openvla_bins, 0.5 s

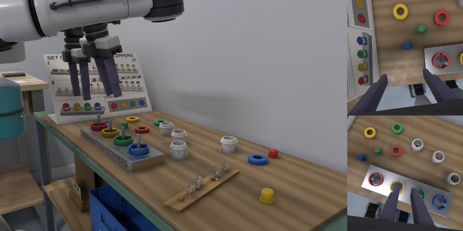R -181 -72 921, 17 88 43, 74 18 -65, 27. L -333 -76 1112, 4 96 28, 61 20 -77, 88. Base. Camera 344, 0 -97 -25

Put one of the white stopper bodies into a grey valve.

186 154 61 105 122 148 55 220 150 114 136 147 121 134 128 128 128
